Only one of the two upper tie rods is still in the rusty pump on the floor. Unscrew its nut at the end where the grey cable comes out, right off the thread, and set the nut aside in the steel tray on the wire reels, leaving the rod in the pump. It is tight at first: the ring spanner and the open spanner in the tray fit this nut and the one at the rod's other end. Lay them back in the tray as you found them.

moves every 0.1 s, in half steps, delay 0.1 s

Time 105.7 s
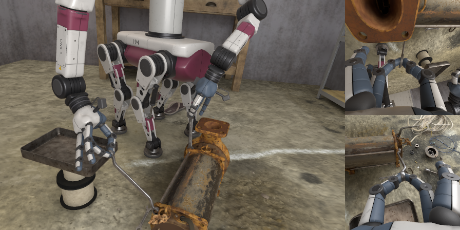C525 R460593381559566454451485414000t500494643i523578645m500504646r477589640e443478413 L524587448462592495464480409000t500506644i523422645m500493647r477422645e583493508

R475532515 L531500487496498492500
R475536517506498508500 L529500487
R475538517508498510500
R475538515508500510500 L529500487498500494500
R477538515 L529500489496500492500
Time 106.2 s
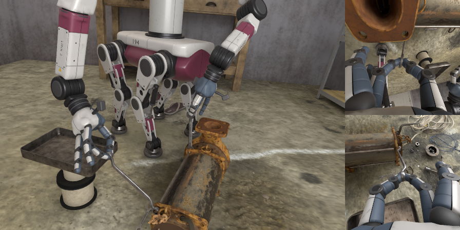C525 R458595382559567455452485414000t500494643i523578645m500504645r477589640e443480415 L524587448464593494464480409000t500506644i523422645m500493647r477422645e583493508

R479538515506500510500 L527500489
R479538515
R481538515508498510500 L527498489498498494500
R481538515 L525500489
R483534513 L525500489496500494500
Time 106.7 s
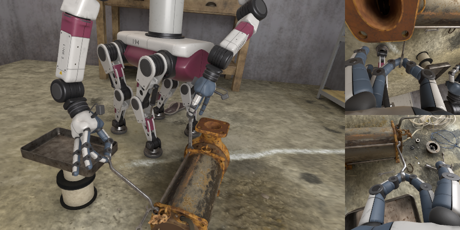C525 R456599383557569456452484414000t500494643i523578645m500504646r477589640e445483418 L524587448466594493464480409000t500506644i523422645m500493647r477422645e582493508

R487528513506500508500
R489524512 L527498489498498494500
hold
hold
R494514508504498502500 L516500493496500490500
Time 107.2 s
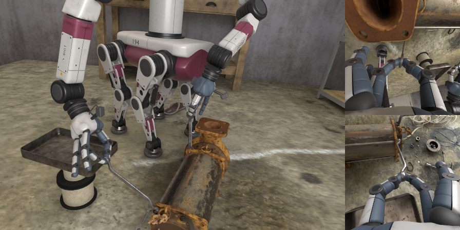C525 R456600383556570456452484414000t500494643i523578645m500504646r477589640e445484419 L524587448467594493464481409000t500506644i523422645m500494647r477422645e582493508

R498506506502498498500 L506502496493500482500
R502498504502500496500 L498502500491500478500
R506492500500500494500 L494502500491500480500
R508486496498498492500 L496502498
R512482497498498492500 L498500498496498496500
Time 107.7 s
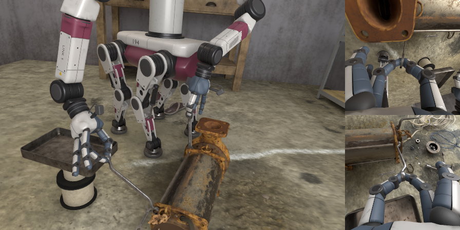C525 R457598382558568455451485414000t500494643i523578645m500504646r477589640e445483418 L522588449480597489460482410000t500506644i523422645m500496645r477422645e580493508

R508488498t500521487i500498501m500464474r500499500e490492500 Lt500473481m500539469
R504496500500498496500t500516491i500495502m500471481r500497502e494500506
Rt500513493i500497501m500475485r500497502
Rt500510495i500499500m500479488r500497502
Rt500512494i500502499m500477487r500501499
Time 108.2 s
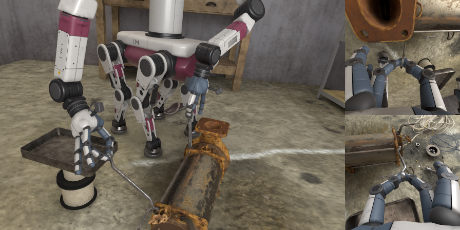C525 R458596382561566455452486414000t500494643i523574646m500504646r477586642e443482417 L522588449482598489460482410000t500506644i523422645m500496645r477422645e580493508

R502500502500502500500t500517491m500471481
R502502502498504500500t500514493m500475485r500501499
R502502500496506500500t500513494m500476486r500497501
R502502498496508502500t500514493m500475485r500496502
R502502496496508502500t500517491m500471481r500496502
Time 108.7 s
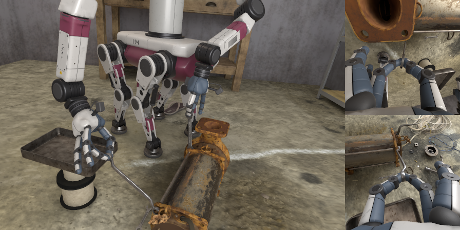C525 R458596382559565452448484416000t500494643i523576646m500505646r477584642e443481417 L522588449482598489460482410000t500506644i523422645m500496645r477422645e579493508

R498502492496506502500t500519489i500501500m500467477r500496502
R494500494496504502500m500468478r500496502
Rt500513493i500498501m500475485r500496502
Rt500511495i500498500m500479488r500497501
Ri500499500
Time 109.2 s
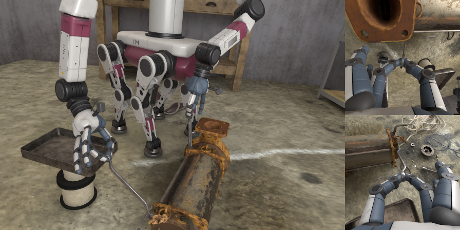C525 R458596381556564448446481418000t500494643i523576646m500505646r477579645e443481417 L522588449482598489460482410000t500506644i523422645m500496645r477422645e579493508

Ri500501499
R502498500
R514482497505502512500
R528462491509504524500 Lt500472480m500538470
R543448488511504531500t500512494i500501500m500477486
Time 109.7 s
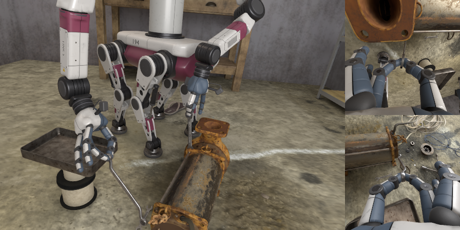C525 R460594380551569449446480418000t500494643i523576645m500505646r477578645e442478414 L522588449482598489460482410000t500506644i523422645m500496645r477422645e580493508

R547446488512504533500t500515492m500473483
R551448486514502535500t500518490i500501500m500469479
R555450485514500535500t500521487m500465474
R557456483514500533500t500523485m500462470
R559462481514500533500t500526483m500459466
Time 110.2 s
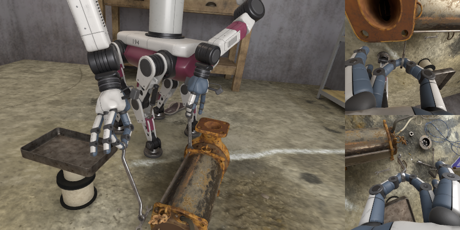C525 R473580376523587457451473417000t500494643i523578645m500505646r477578645e439452397 L522588449482598489460482410000t500505644i523422645m500496645r477422645e579493508

R559468479514498535500
R561470479512498537500
R563476477512500537500
R561480475512500537500e584496468
R561486475512500537500e593502472
